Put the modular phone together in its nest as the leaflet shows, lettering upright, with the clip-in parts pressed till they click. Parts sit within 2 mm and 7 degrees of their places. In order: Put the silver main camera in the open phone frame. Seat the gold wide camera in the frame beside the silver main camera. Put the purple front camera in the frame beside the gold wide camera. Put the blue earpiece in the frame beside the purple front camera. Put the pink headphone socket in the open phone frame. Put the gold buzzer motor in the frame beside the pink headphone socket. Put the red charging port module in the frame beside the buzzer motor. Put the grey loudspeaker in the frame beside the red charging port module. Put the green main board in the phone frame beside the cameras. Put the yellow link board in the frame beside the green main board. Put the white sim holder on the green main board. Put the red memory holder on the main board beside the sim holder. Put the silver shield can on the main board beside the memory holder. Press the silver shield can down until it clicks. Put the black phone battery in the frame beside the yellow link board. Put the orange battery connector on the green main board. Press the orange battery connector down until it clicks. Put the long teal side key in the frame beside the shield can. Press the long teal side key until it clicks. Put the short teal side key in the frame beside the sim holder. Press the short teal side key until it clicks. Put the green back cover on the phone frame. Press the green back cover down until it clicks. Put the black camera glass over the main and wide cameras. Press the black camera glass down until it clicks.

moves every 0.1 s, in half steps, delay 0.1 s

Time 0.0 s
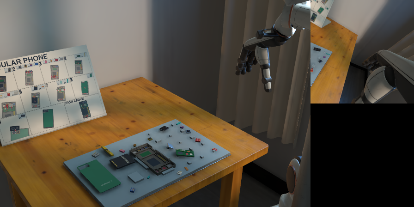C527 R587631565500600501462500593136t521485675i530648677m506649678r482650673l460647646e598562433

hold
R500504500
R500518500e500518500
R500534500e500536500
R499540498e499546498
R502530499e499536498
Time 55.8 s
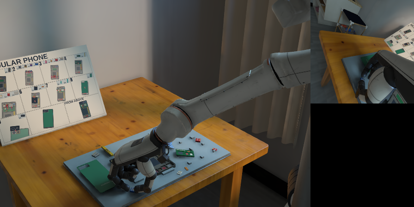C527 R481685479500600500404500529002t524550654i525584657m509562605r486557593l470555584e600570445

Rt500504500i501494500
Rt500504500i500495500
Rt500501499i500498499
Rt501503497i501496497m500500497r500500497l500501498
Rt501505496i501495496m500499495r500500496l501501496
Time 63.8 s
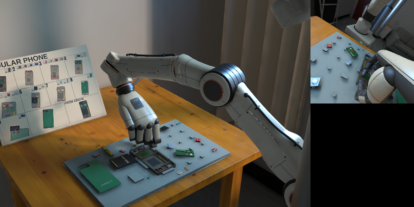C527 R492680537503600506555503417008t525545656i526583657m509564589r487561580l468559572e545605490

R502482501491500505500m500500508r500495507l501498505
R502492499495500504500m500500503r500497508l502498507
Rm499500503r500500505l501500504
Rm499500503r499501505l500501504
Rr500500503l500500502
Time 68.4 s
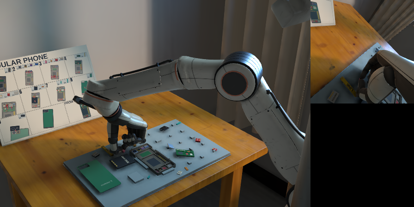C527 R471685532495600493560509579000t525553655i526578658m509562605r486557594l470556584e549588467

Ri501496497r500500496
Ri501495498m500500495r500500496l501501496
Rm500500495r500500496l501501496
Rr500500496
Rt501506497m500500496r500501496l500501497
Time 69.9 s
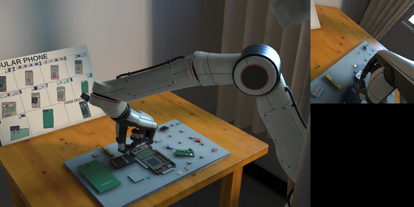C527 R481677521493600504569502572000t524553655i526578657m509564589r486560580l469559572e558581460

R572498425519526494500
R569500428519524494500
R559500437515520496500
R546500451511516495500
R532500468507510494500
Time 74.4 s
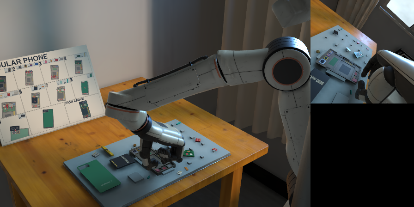C527 R502676498499600500584500554004t525549654i525584657m509563603r486557591l470555584e571575452

Rt500497500i500503500l500500501
R502498501500492500500m500500502
R504498501498482501500
R508498500497468503500
R510496499497454505500
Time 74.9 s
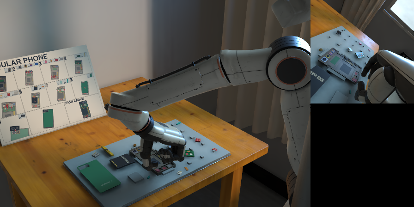C527 R503676498499600499578501562008t525546654i525587657m509562606r486557594l469555585e573574451

R512494499497440505500
R513494500495432504500
R513494500495430504500
R513494500495428504500
R513494500495430504500
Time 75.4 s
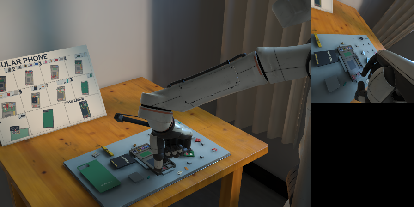C527 R505676498499600493529507595008t525546654i525587657m509562606r486557594l469555585e592570447

R511494501493428504500
R511494501492428502500
R511494501494430502500
R511494501496438501500
R509494502496446499500
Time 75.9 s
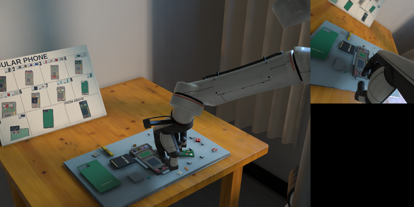C527 R508675497506599488463513592008t525546654i525587657m509562606r486557594l469555585e610571441

R506496500496462499500
R504498501498478501500
R502498501499490502500
hold
R502498501
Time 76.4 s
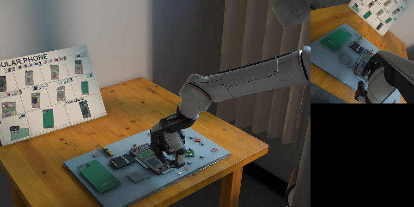C527 R509674497510599488441516579008t525546654i525587657m509562606r486557594l469555585e614571438

hold
hold
hold
R501500502
hold
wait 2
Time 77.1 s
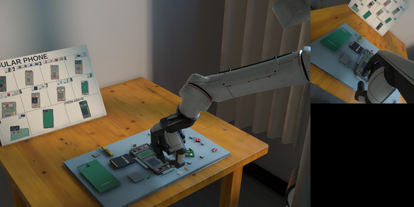C527 R509675497509599487441516579008t525546654i525587657m509562606r486557594l469555585e614571437

R495506497
R488514493
R485522490
R486524489
R494522493
R501516498
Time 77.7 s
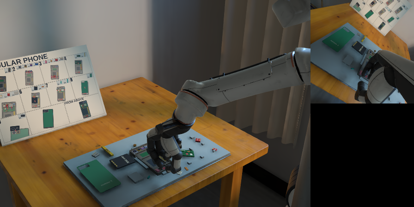C527 R506679496510599487441516579008t525546654i525587657m509562606r486557594l469555585e610571440

R504508499
R502504499
R501504502
R499504504
R497502505
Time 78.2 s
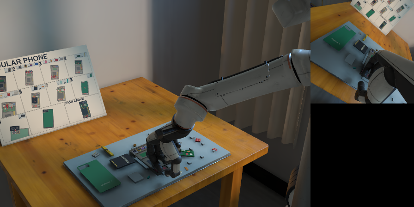C527 R506682495509599487441516579008t525546654i525587657m509562606r486557594l469555585e609571440

R498500507
R498500507
R497500505i499501500
hold
R501500502
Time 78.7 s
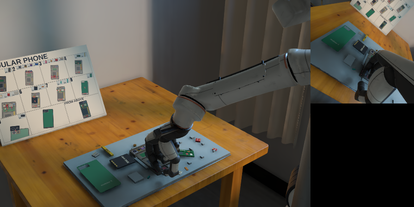C527 R505682497509599487441516579008t525546654i525587656m509562606r486557594l469555585e607570441

hold
R502498499
R502492499
R502484501502500501500
R509478504508500506500
R516476504514500511500
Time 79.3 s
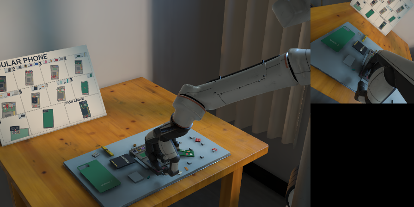C527 R505681497509599488441515579008t525546654i525588656m509562606r486557594l469555585e608571441

R521480506516500512500
R519486507515498510500
R509492504510498507500
hold
hold
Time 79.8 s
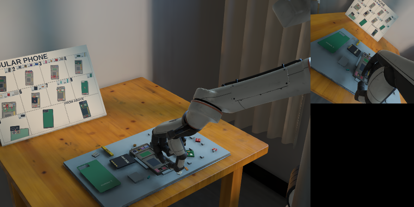C527 R508676499499600501440499580008t525546654i525588656m509562606r486557594l469555585e619573436

hold
R498500509499508498500t499503500i500498500
R493500519500518500500t500502500i500499500m500499499
R480500533500534500500t500504499i501497499m500499496r500500497l501501497
R472498548500550500500t500499500i500499500m499500500r499500500l501500500
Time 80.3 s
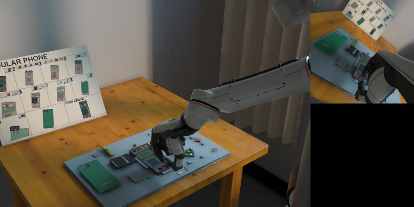C527 R507677501500600501445499583006t524548654i525587656m509562605r486557594l469555585e617572437

R463498561500562500500t500501499i500498499m499500500r500500499l501500499
R459500568502568499500t500500501i500499501m500500502r500500502l500500501
R456500571501572498500t500501500i500499500r500500501
R456500569501572498500t500503499i500497499m500500498r500501498l500500498
R456500571504572499500t500501500i500499500m500500501r500500501l500500501
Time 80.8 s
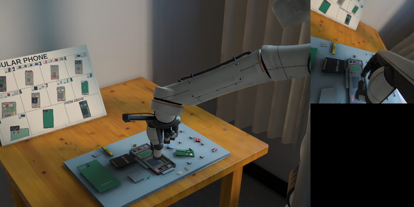C527 R498676517499600499499501600003t525549654i525585657m509561605r486557593l470556584e591570448

R460500570504570499500t500502499i500497499m500500499r500500499l501500499
R464500563502564499500t500499501i500500501m500501502r500500502l501500502
R468500553499554498500
R478500538499538498500r500500501l500500501
R486500523500522500500
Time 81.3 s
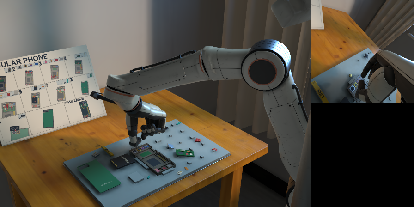C527 R487676534500600500558500581002t525550654i526584657m509562605r486557594l470556585e561580463

R495498512502510501500
R501498504
hold
R502498499500500500500
R502498499
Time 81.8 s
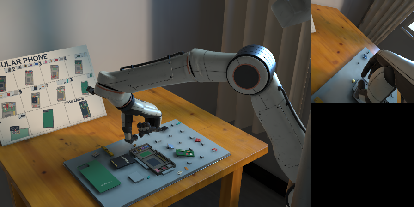C527 R485676538500600501566500575002t524549654i526584657m509562605r486557594l470556585e556584466

hold
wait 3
R503496497
hold
hold
hold
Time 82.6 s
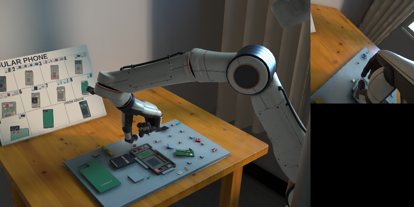C527 R485676537500600500566500575002t524549654i526584657m509562605r486557594l470556585e556583466

R497508503
R490518509
R489528512
R489532512
R495528506
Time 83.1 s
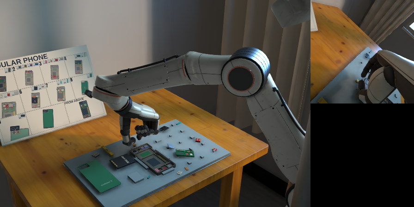C527 R483681539500600500567500575002t524549654i526584657m509562605r486557594l470556585e553586467

R500518500
R502508499
hold
hold
Rt500503500i500497500
Rt500505500i501495500
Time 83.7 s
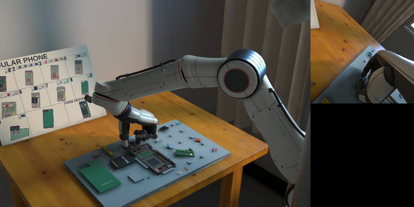C527 R482685540500600500566500575002t524549654i526584657m509562605r486557594l470556585e551587468

Ri501495500
Rt500504500i501495500
Rt500499500i500498500
R501500498t500500499i500498498m500500499r500500499l500500499
Rt500503498i500496497m500500496r500500496l500500496
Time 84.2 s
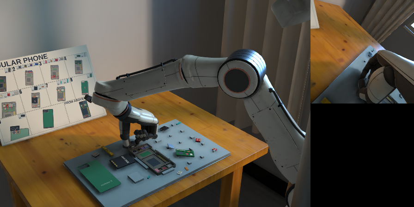C527 R482685540500600500566500575000t524553655i526579658m509562605r486557594l470556585e551587468

Rt501505497m500499495l501501496
Ri501496498m500500495r500500496l501501496
Rm500500495r500500496l501501496
Rm500500496r500500496
Rm500500496r500501496l501501497
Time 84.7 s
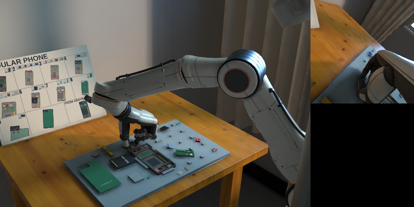C527 R482685540500600500566500575000t525553654i527578656m509562599r486557588l470557579e551587468

Rm500500496r500501496l500501497
hold
R502492499m500500496r499501496l500501497
R504484499
R510476491501498502500t500504498m500501497r500501497l500501498
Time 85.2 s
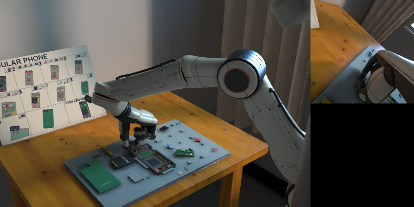C527 R482685540500600500566500575000t525553654i527578656m509562593r486558583l470558575e551587468

R517472478501496504500t500503499i500498499r500502499
R528472459505492509500t500502499m500501502r500501501l501499502
R541476440505486511500t501503499m500500503r500500503
R551480425506484515500
R557488417507482517500t500504498i500497499
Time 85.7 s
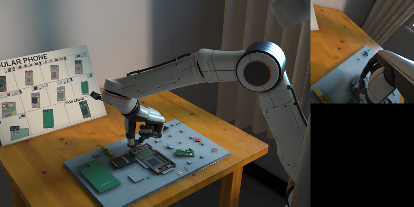C527 R487679532494600503561501579000t524553654i526578656m509563592r486559582l470558575e563579461

R560494414507482517500t500504498m500500499r499501499l500500499
R559496416504484515500t500505498i500496498m500501498r499501498l500501498
R555498424502484514500i501495498m500501497r499501497
R547500434501486512500r500501497
R535500454500490508500l500501499
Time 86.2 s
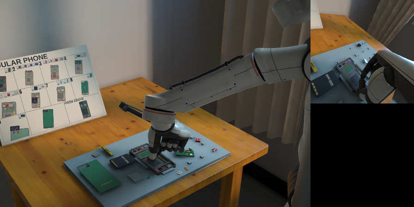C527 R501677510478597507547504588000t524553654i526579657m509564591r485560581l469559573e594570447

R521500473m500500499r500501499
R509500489498498501500
hold
Rt501504498i501497498
Rt500502499i500498499m500499502r500500501l501499502
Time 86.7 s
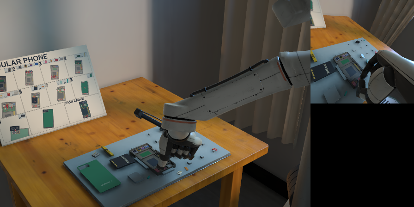C527 R506677502473596507542506591000t524553654i526578657m509564589r486561580l469560572e604570444

Rm500499504r500499503l501498503
Rm500499505r500499504l501498503
R500500500499500496500r500499503l501499503
R498500501497500490500
R494502502497498482500m500500502r500499501
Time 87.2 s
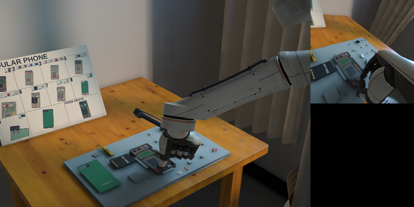C527 R506677502474596506542506590000t524553654i526579657m509563594r486559584l469558576e603570444

R493506504495498474500
R489506505494500471500
R488508503493500469500
R488508503494500471500t501503498i501497498
R490510503494500471500t501504498i501496498m500500498r500501499l501500499
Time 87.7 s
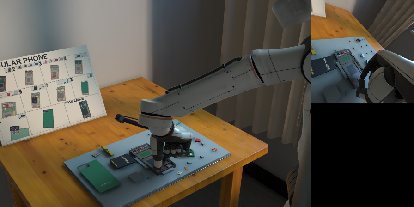C527 R504679503500600500542500591000t524553654i526579657m509562596r486559585l469558577e584571449

R493508504494500473500m500501497r500501497l500501498
R495508504496500478500t500505498m500501496l500501497
R499510502499500488500i501495498m500501496r499501497l500501497
R502512499t500504498r499501497
R504510499500500500500t500502499i500497498m500500499r500501499
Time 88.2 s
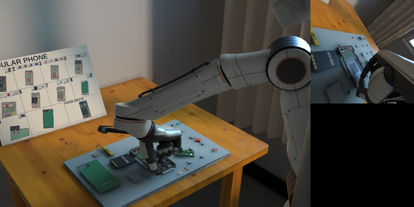C527 R503682504519598497542495591000t524554654i526579657m510564591r486560582l469559574e572574451

R504506499m500499503r500500501l501499502
R502502501m500499504r500499503l501499503
R498500501i500498499m500499504r500499503l501499503
R496500501m499500503r500499502
R496500501
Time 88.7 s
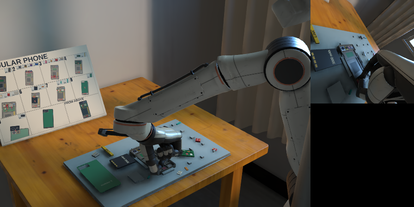C527 R503683503519598497542495590000t524553654i526578657m510562594r486559583l469558576e571574452

R498500501500500506500
R502500501501502516500
R506500500500502523500i501497498r500500501l501500501
R508500500501502525500t502503499i501496499m500500499r500501500l501500500
R506500500501502518500t500502499i500498499r500500499
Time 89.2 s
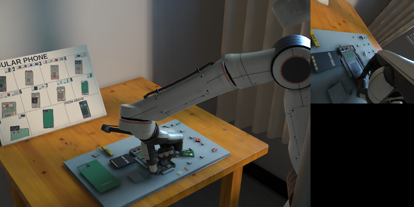C527 R503683504509600497543499590000t523553654i526579657m509562595r486559585l469557577e577573451

R504500501501502510500t499500500i499500500m500500501r500500499l500500499
Rt499499500i499501500m500500501
Rt500498500i500502500
Rt500497500i500503500
Rt500496500i500504500
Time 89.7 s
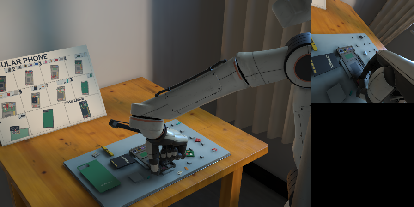C527 R503684504500600497544502590000t524553654i526579656m509562595r486559584l469557576e582572450

Rt499496500i499504501
Ri499503501
Ri499503501
Rt499497501
R501494498
R501488498
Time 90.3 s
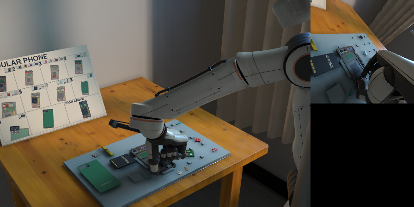C527 R503684504500600497544502590002t523550653i525583656m509562595r486559584l469557576e582572450

R506480498t500500501m500500501r500499502l500500502
R513470496502500499500t501502500m500500503r500499503l500500504
R519470492504500501500i500499500r500501505l500500504
R518476491504500501500t501501500m500500503r499501505l500500504
R512486492m500500503r500500503
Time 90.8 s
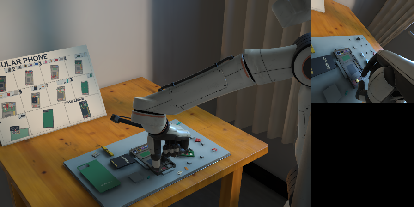C527 R505678503500600499544501590003t523549654i525585657m509562598r486558587l469557579e586571448

R507494496502500499500m500500503r500500503l501500502
Rm500500503r500499502l501499502
Rm500500503r500499502
Rm500500503
Rm500500503r500499502l501499501
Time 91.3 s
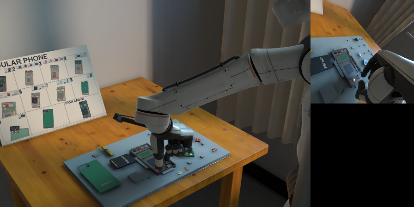C527 R507676502500600501544500590003t524549655i525585657m509561603r486558593l469556584e589571447

R503498503t501498500i500502499m500500503
R509498510
R516498520500498500500t500498500
R532500537500494500500
R545498554500494500500
R557498569500492500500
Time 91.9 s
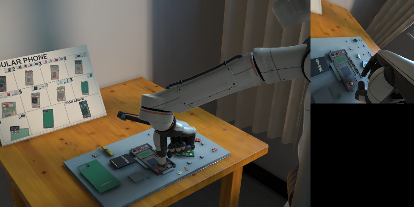C527 R510676506500600500542500591006t524547655i525586656m509561605r486557594l470555584e591570447

R563498580501492502500
R565498581502492501500
R568498582502490499500
R568498582504490499500
R565498581504492499500
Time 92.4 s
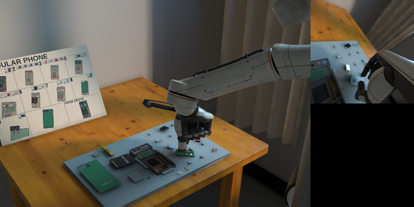C527 R527676527500600499534501594006t524547655i525587656m509561606r486557594l470555584e600570444

R559496573504494499500
R552498564504494499500
R536498544
R522498527504498499500
R510498512
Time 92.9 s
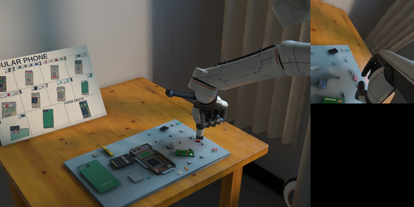C527 R541676545500600499528501596006t524547655i525587656m509561606r486557594l470555584e601570443

hold
hold
hold
R502500499
hold
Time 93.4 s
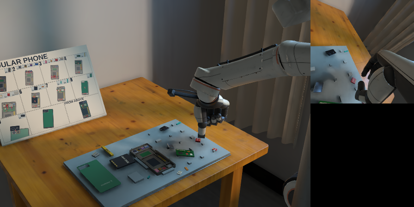C527 R542676547500600500528500596006t524547655i525587656m509561606r486557594l470555584e601570443

R500502500
hold
hold
hold
R496508501
R488518503
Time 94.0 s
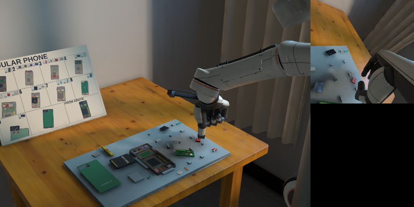C527 R542676547501600500528500596006t524547655i525587656m509561606r486557594l470555584e600570443

R485528504
R487532506
R493526504501498502500
R498518501
R502508499
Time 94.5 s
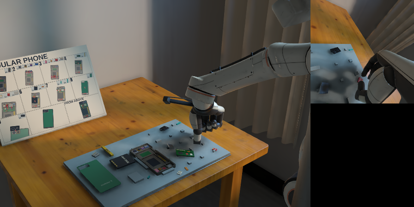C527 R539684548501600500527500596006t524547655i525587656m509561606r486557594l470555584e596570448

R502504499
hold
hold
Rt500504500i500498500
Rt500506500i500495500
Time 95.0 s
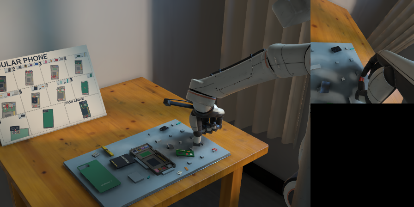C527 R538685548500600500527500596006t524547655i525587656m509561606r486557594l470555584e596570449

hold
Rt500503500i500495500
Rt500500499i500498499m500500499r500500499
Rt501503497i501496497m500500496r500500496l500501497
Rt501504497i501495497m500499495l501500496
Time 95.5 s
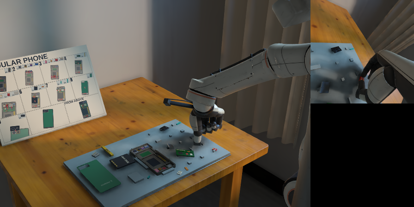C527 R538685548500600500527500596001t524550655i525584657m509561605r486557594l470555584e596570448

Rm500500495r500500496l501501496
Rt501506498m500500495r500500496l501501496
Rm500500495r500500496
Rm500500496r500501496l500501497
Rm500500496r500501496l500501497
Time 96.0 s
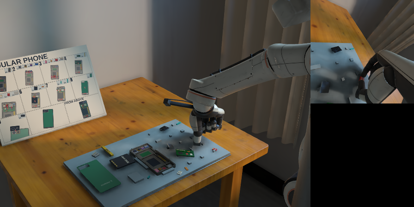C527 R538685548500600500527500596001t525550655i525584657m509561596r486557587l470557578e596570449

R502492499m500500496r500501496l500501497
R501486498
R496476495500492500500m500501497r499501497l500501497
R491472490502482501500
R483472478502464501500
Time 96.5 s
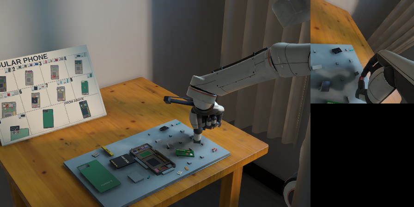C527 R538681547500600501523499597001t525550655i525584657m509562591r486558581l469559573e597570447

R478476469501448504500m500502498r500502499l500501499
R476484467502444506500
R476492467502446506500
R476494469502448506500r499502499
R482496474500456506500
